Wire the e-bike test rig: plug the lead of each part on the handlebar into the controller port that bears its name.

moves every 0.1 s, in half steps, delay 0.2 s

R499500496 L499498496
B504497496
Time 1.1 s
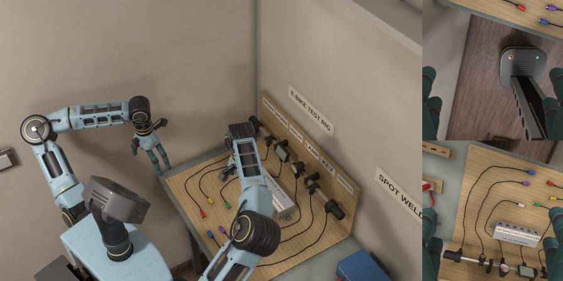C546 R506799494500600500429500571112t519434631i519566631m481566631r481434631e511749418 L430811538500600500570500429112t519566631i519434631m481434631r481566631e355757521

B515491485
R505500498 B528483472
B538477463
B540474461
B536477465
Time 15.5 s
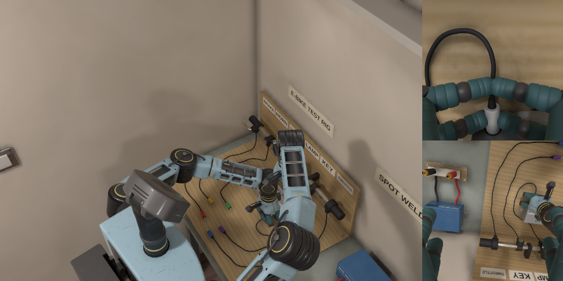C546 R538798485500600500440500580112t519434631i519566631m481566631r481434631e533749409 L528895532500600500456500590000t519505608i519495608m481489607r481511607e456818535

L495498496
hold
L497496497
hold
hold
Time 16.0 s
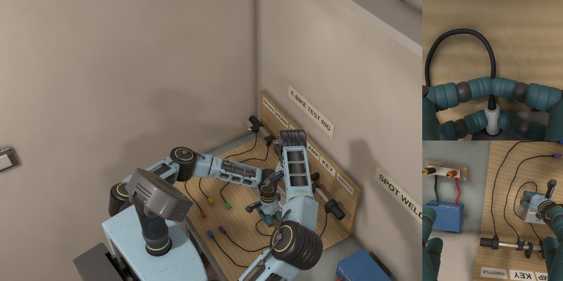C546 R539799485500600500440500580112t519434631i519566631m481566631r481434631e533749409 L528895532500600500456500590000t519505608i519495608m481489607r481511607e455818536

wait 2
L499498497t500488489i500518481m500519482r500481482
L501498498t500498496i500507492m500510492r500490492
L500496500t500511501i500491500m500496500r500504500
L500492500t500515502i500485502m500491502r500509502
L500486500t500515502i500483502m500490502r500509502
L496478499t500508500i500489501r500507501
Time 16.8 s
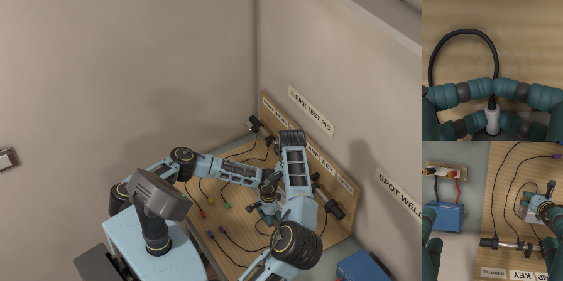C546 R539798485500600500440500580112t519434631i519566631m481566631r481434631e533749409 L528895532500600500456500590003t519510608i519491607m481487608r481514608e455817536

L487458500500502500500t500502500i500496500m500497500r500503500
L474440501500510500500e478466526
L450438514500536500500i500501500m500501500e452464538
L427452525500566500500r500499500e431468543
L417470534499586502500e424478538
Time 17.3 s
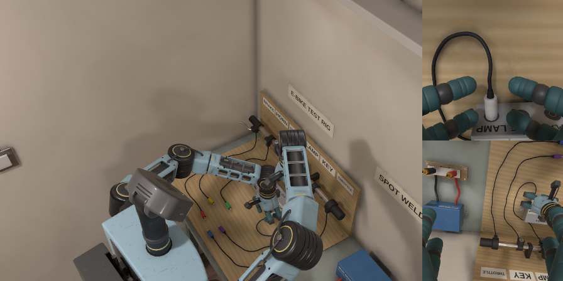C546 R539799485500600500440500580112t519434631i519566631m481566631r481434631e533749409 L526887532500600500459500591026t519521609i519479609m481479609r481521609e450813540

L419484536499596502500e427486531
L424494538499596502500e432490524
L429502538500596500500e437490520
L431506539502596501500
L431508539502596501500
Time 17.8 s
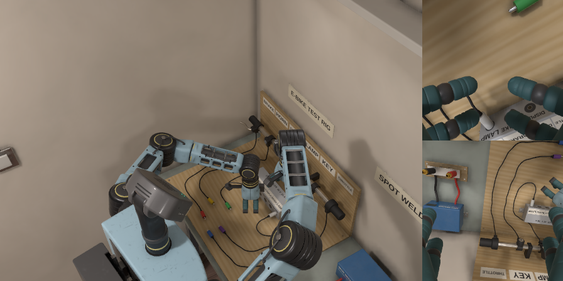C546 R539799485500600500440500580112t519434631i519566631m481566631r481434631e533749409 L510882540500600500521500598025t519521609i519479609m481480609r481520609e434809547

L427514542501596503500
L426522545499592502500
L431538543499576502500
L441548538500556500500
L461538524
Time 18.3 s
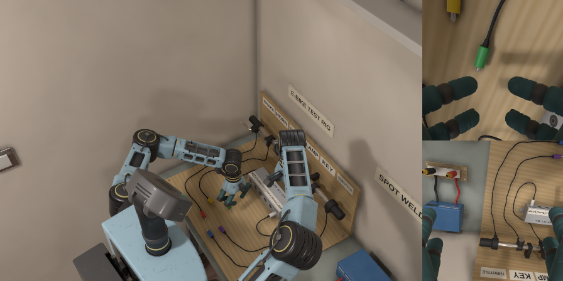C546 R539799485500600500440500580112t519434631i519566631m481566631r481434631e533749409 L495885549500600500579500561025t519521609i519479609m481480609r481520609e420808550

L481520510502514501500
hold
hold
hold
L499512496
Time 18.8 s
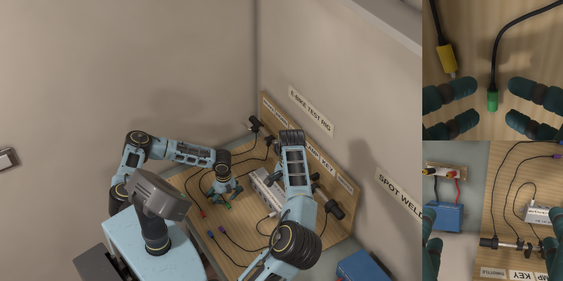C546 R539799485500600500440500580112t519434631i519566631m481566631r481434631e533749409 L489891554500600500589500545025t519521609i519479609m481480609r481520609e417809549

L499526496
L499536496
L499534497
L499526497501500498500
L499518497
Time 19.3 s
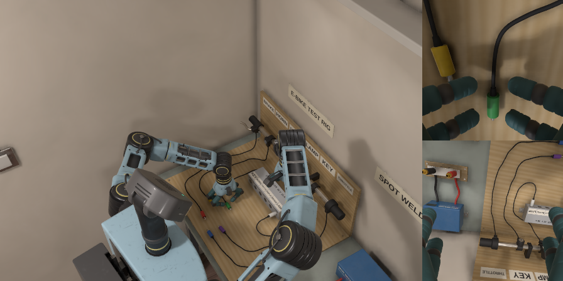C546 R539799485500600500440500580112t519434631i519566631m481566631r481434631e533749409 L489896553499600500589500545025t519521609i519479609m481480609r481520609e419811549

hold
hold
hold
Lt500495500i500505500m500505500r500495500
L501500498
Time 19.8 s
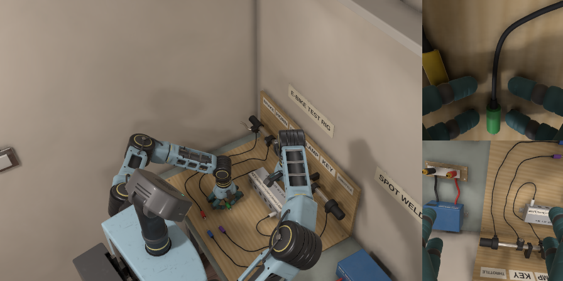C546 R539799485500600500440500580112t519434631i519566631m481566631r481434631e533749409 L489899553500600500589500545025t519521609i519479609m481480609r481520609e419812549

Lt500495500i500505500m500505500r500495500
Lt500495500i500505500m500505500r500495500
Lt500495500i500505500m500505500r500495500
Lt500495500i500505500m500505500r500495500
L499500497t500495500i500505500m500499500r500501500
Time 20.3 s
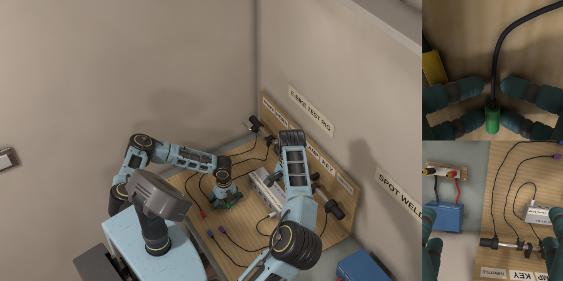C546 R539799485500600500440500580112t519434631i519566631m481566631r481434631e533749409 L489899554500600500589500545010t519513609i519486609m481486609r481514609e419812549

Lt500495500i500505500
Lt500495500i500505500
Lt500495500i500505500
Lt500495500i500505500
Lt500497497i500505496m500505497r500495497
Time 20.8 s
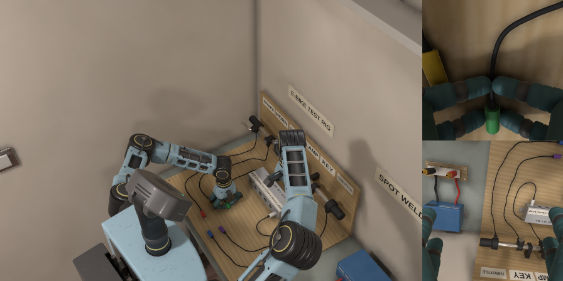C546 R539799485500600500440500580112t519434631i519566631m481566631r481434631e533749409 L489899554500600500589500545000t519506610i519492610m481485609r481515609e419812549

Lt500491491i500515487m500515489r500485489
Lt500485485i500522477m500522480r500478480
L501496496500498500500t500484484i500523475m500522478r500478478
L504478495500486500500i500522476r500479479e501486503
L510456491500472500500t500485485m500521479
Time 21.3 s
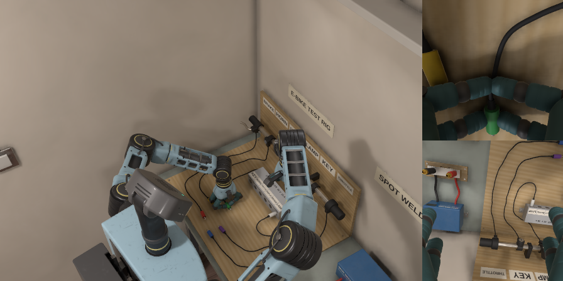C546 R539799485500600500440500580112t519434631i519566631m481566631r481434631e533749409 L489899553500600500589500545000t519505608i519494608m481488607r481511607e419812549

L517444487500448500500
L523446483500430500500
L531454479500418500500
L535462479500414500500
L538470478500412500500
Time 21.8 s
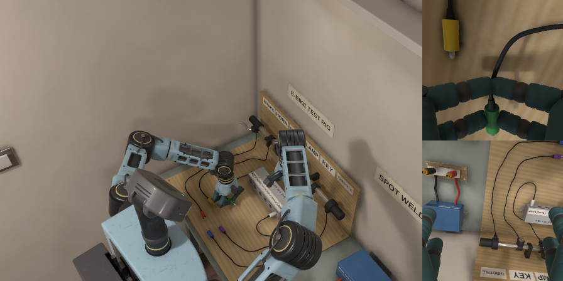C546 R539799485500600500440500580112t519434631i519566631m481566631r481434631e533749409 L493890551500600500566499575000t519505608i519494608m481488607r481511607e420809549

L540476478500412500500e539498497
L544482478498412499500
L546488478498412499500
L550496480500412500500
L553506483500414500500
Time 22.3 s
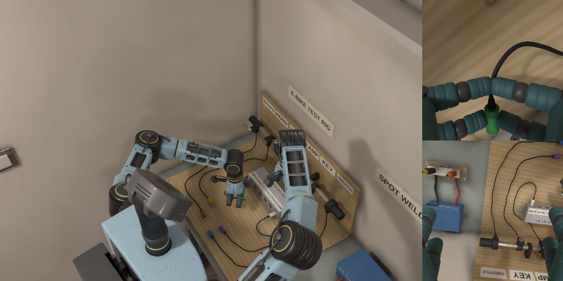C546 R539799485500600500440500580112t519434631i519566631m481566631r481434631e533749409 L502885547500600500507500600000t519505608i519494608m481488607r481511607e428809549

L556522486500424500500
L556538493500438500500
L546548497501462498500
L530550500
L515534501
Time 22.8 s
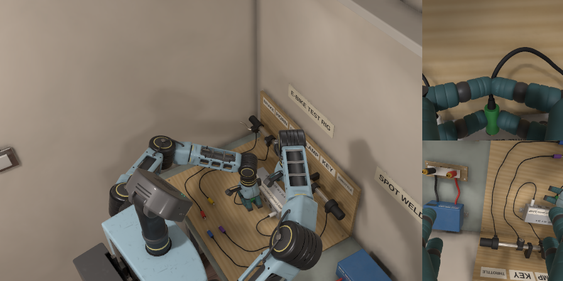C546 R539799485500600500440500580112t519434631i519566631m481566631r481434631e533749409 L513890545499600499456500590000t519504608i519494608m481488607r481511607e440814544

hold
hold
hold
hold
L505500504500502500500
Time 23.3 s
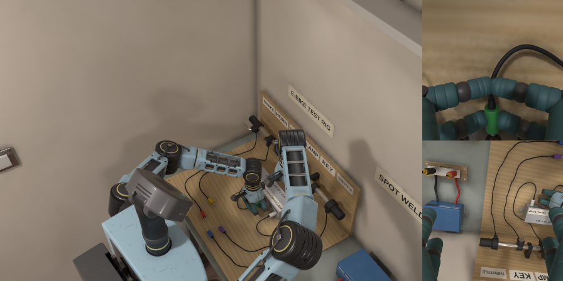C546 R539799485500600500440500580112t519434631i519566631m481566631r481434631e533749409 L515895545500600500454500589000t519504608i519494608m481488607r481511607e442816543

L512500507
L516498508500504500500
L516498508e524496492
L516498508
L518498509
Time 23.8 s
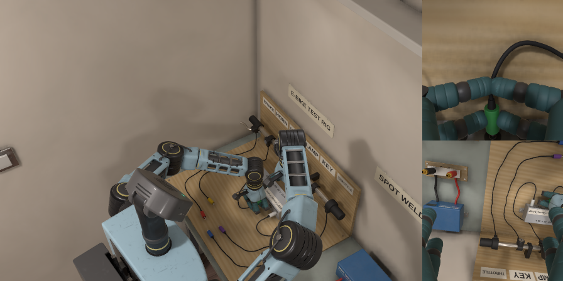C546 R539799485500600500440500580112t519434631i519566631m481566631r481434631e533749409 L518895546500600499456501590000t519504608i519494608m481489607r481511607e445816542

L522498510
L524498511
L521498512
hold
hold
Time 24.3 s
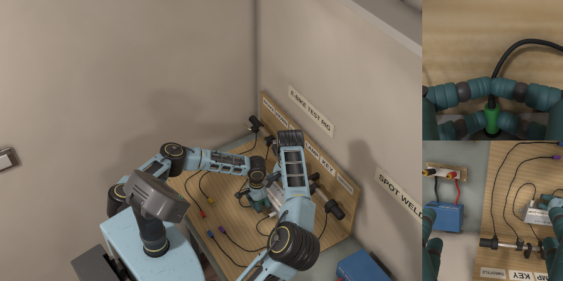C546 R538798485500600500440500580112t519434631i519566631m481566631r481434631e533750409 L520895548500600500456500590000t519504608i519494609m481488607r481511607e448816540

L512498507500498500500
hold
hold
L504498501
L495498496
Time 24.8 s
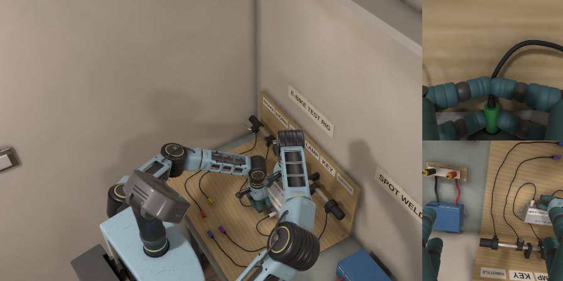C546 R538798485500600500440500580112t519434631i519566631m481566631r481434631e533750409 L520895548501600500456500590000t519504608i519494609m481488607r481511607e448816540

hold
L495500496r500480480
hold
hold
hold
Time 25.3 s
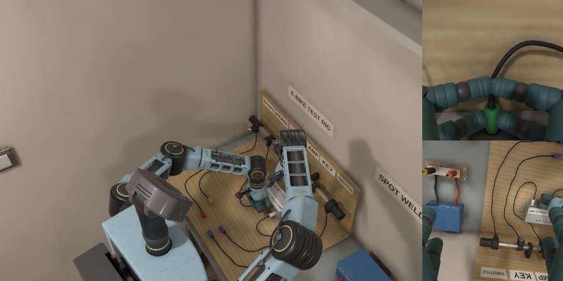C546 R539799485500600500440500580112t519434631i519566631m481566631r481434631e533749409 L520895548501600500456500590000t519504608i519494609m481488607r481511607e446816541

L499498497t500486486
L501498498t500492491i500515484m500516486r500485486
Lt500505498i500500495m500503496r500498496
L499494497t500515501i500487500m500492501r500508501
L498488499t500516503i500484501m500491502r500510502
L498476499i500485503m500491502r500510503
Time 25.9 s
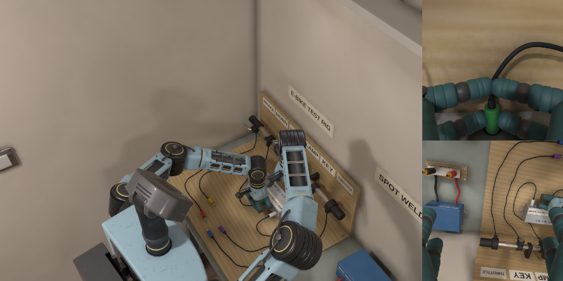C546 R539799485500600500440500580112t519434631i519566631m481566631r481434631e533749409 L520895547500600500456500590002t519510607i519492606m481486607r481513607e447816541

L490460498t500504501i500493501m500495501r500505501
L478442496500506500500i500498500m500499500r500501500
L446440502500530500500i500501500
L418450509500556500500i500501500
L401468515499578502500e413472530
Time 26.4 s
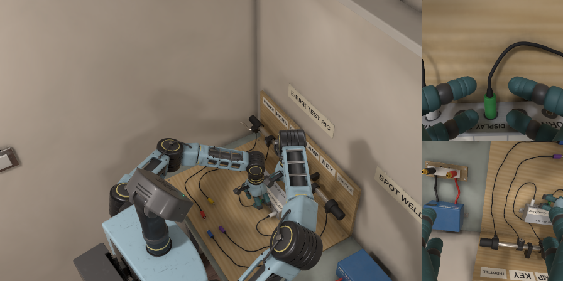C546 R539799485500600500440500580112t519434631i519566631m481566631r481434631e533749409 L516886548501600500460500592026t519521609i519479609m481479609r481521609e441812544

L400482517499588502500
L406494519499590502500
L410498519499590502500
L412504519499590502500
L412508521499590502500
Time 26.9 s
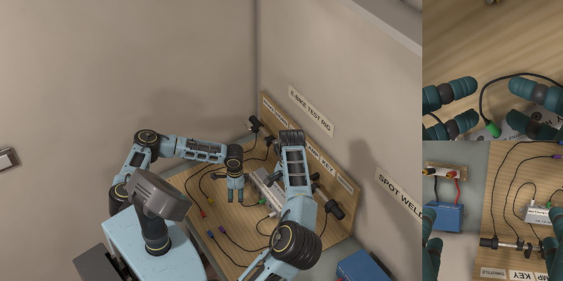C546 R539799485500600500440500580112t519434631i519566631m481566631r481434631e533749409 L496882552501600500520500598025t519521609i519479609m481479609r481521609e422808550

L408516524500590500500
L405526527502586501500
L413538524502568501500
L429546519501546503500
L456538510499524502500
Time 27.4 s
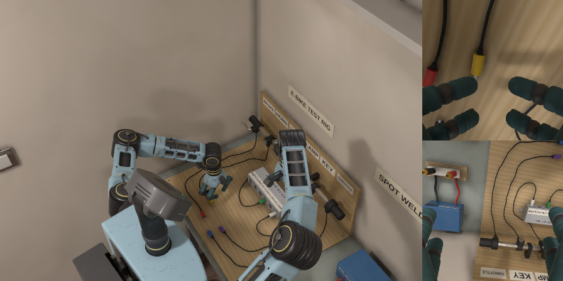C546 R539799485500600500440500580112t519434631i519566631m481566631r481434631e533749409 L477886558500600500574500567025t519521609i519479609m481479609r481521609e405806549

hold
hold
hold
hold
L499512497501498498500
L499524497
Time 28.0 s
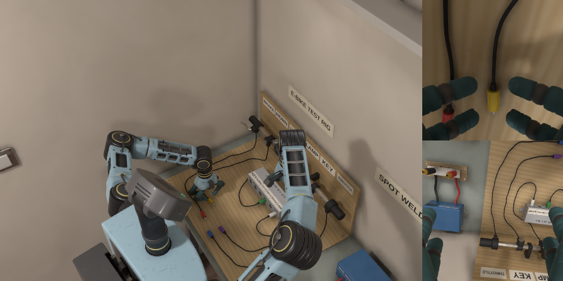C546 R539799485500600500440500580112t519434631i519566631m481566631r481434631e533749409 L471892559500600500581500559025t519521609i519479609m481479609r481521609e402807548

L499534497500498500500
L501532498e514504503
L501526498
L501518498
hold
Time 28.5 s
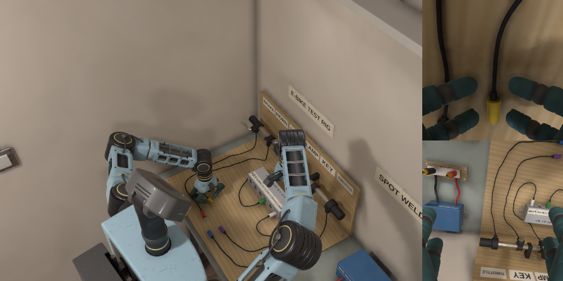C546 R539799485500600500440500580112t519434631i519566631m481566631r481434631e533749409 L471897560500600500580500559025t519521609i519479609m481479609r481521609e404808548

hold
hold
Lt500495500i500505500m500505500r500495500
L499500497
Lt500495500i500505500m500505500r500495500
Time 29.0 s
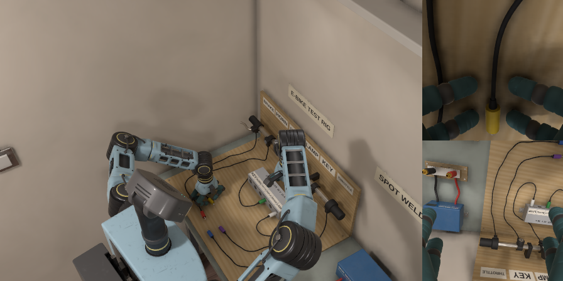C546 R539799485500600500440500580112t519434631i519566631m481566631r481434631e533749409 L471899560500600500580500560023t519520609i519480609m481480609r481520609e404808548

Lt500495500i500505500m500505500r500495500
Lt500495500i500505500m500505500r500495500
Lt500495500i500505500m500505500r500495500
Lt500495500i500505500m500499500r500501500
Lt500495500i500505500m500499500r500501500
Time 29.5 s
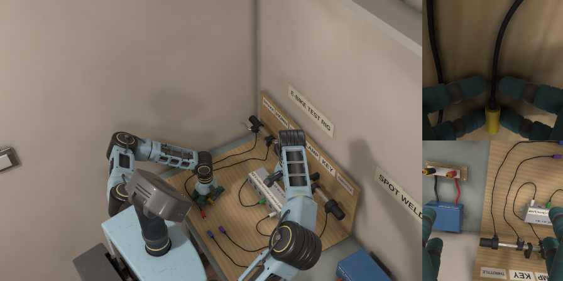C546 R539799485500600500440500580112t519434631i519566631m481566631r481434631e533749409 L471899559500600500580500560007t519511609i519488609m481487609r481514609e404808548

Lt500495500i500505500
Lt500495500i500505500
Lt500495500i500505500
Lt500497497i500505496m500505497r500495497
Lt500491491i500515487m500515489r500485489
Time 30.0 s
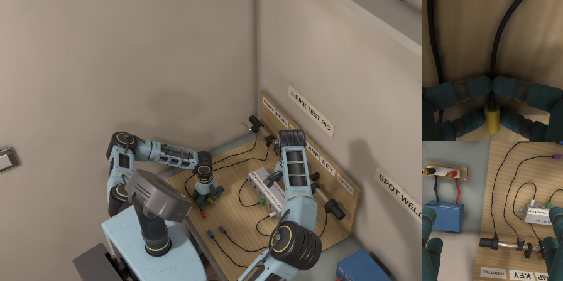C546 R539799485500600500440500580112t519434631i519566631m481566631r481434631e533750409 L471899559500600500580500560000t519506610i519492610m481486609r481515609e404808548

Lt500485485i500522477m500522480r500478480
L501496498500498500500t500484484i500523475m500523478r500478478
L508474496501486498500m500522478
L517450495503472499500t500485485r500479479
L534438495502448501500i500521476
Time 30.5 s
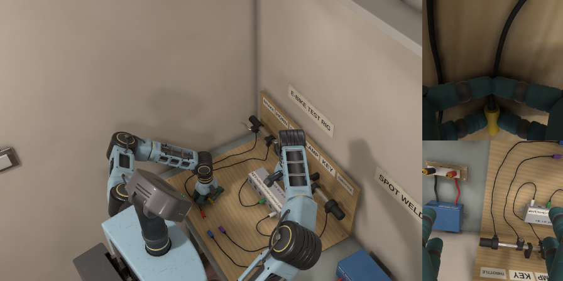C546 R539799485500600500440500580112t519434631i519566631m481566631r481434631e533750409 L472898560500600500579500561000t519505608i519494609m481489608r481511608e404808548

L549440494500426500500
L560450494500412500500
L563462495500406500500
L565472496500404500500
L567482497500404500500e563502504
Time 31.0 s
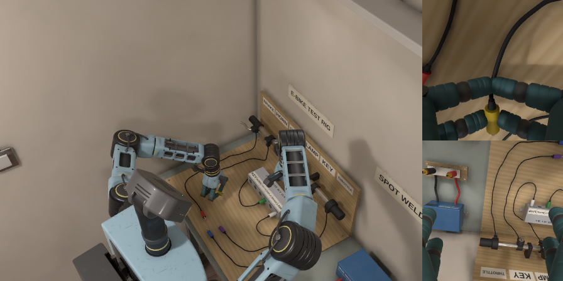C546 R539799485500600500440500580112t519434631i519566631m481566631r481434631e533750409 L482887559500600500538500592000t519505608i519494609m481489608r481511608e409807549

L571490498501406498500
L577500500501408498500
L582518504501418498500
L582536508500434500500
L565550509500460500500
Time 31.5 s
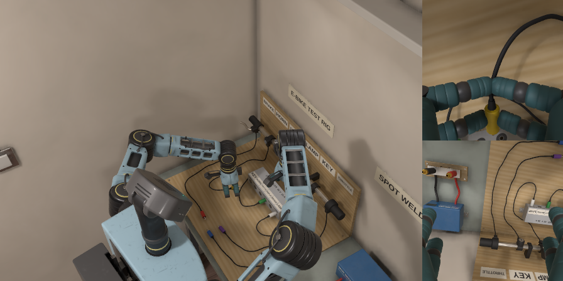C546 R539799485500600500440500580112t519434631i519566631m481566631r481434631e533749409 L497886559500600500471500596000t519505608i519494609m481489608r481511608e424809549

L542552507
L518536504503494499500
L506518502
hold
L499500497
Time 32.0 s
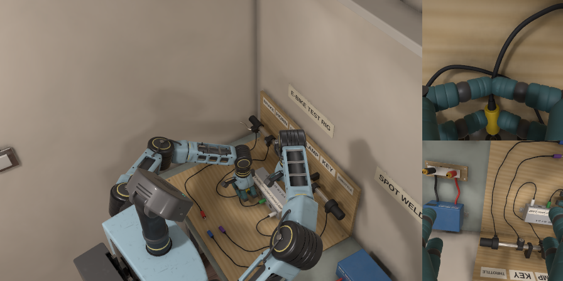C546 R539799485500600500440500580112t519434631i519566631m481566631r481434631e533749409 L507895561499600500454500589000t519505608i519494609m481489608r481511608e436814546

hold
L501498498
L506498502500504500500
L513498505500506500500
L517496506
L518498509
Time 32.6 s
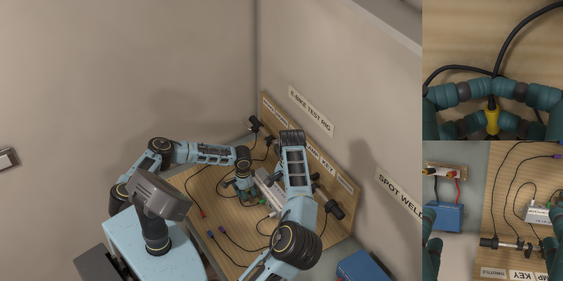C546 R539799485500600500440500580112t519434631i519566631m481566631r481434631e533749409 L507895561500600500455500589000t519505608i519494609m481489608r481511608e437815545

L516498508
L516498508
L518498509
L522498510
hold
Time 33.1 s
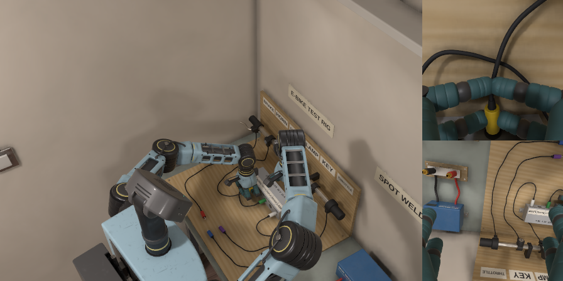C546 R539798485500600500440500580112t519434631i519566631m481566631r481434631e533749409 L510895563500600500456500590000t519505608i519494608m481489608r481511608e441815544

hold
L512498507
hold
hold
L502496501
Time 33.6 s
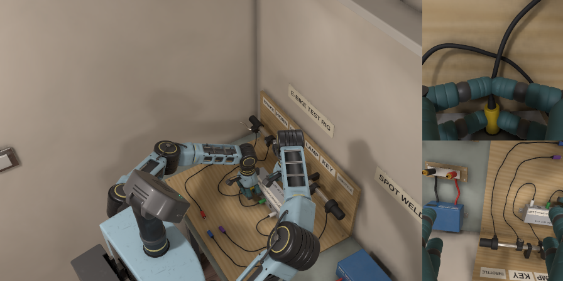C546 R538798485500600500440500580112t519434631i519566631m481566631r481434631e533750409 L511895563500600500456500590000t519505608i519494609m481489608r481511607e442816543

L495496496
L493498495
hold
hold
hold
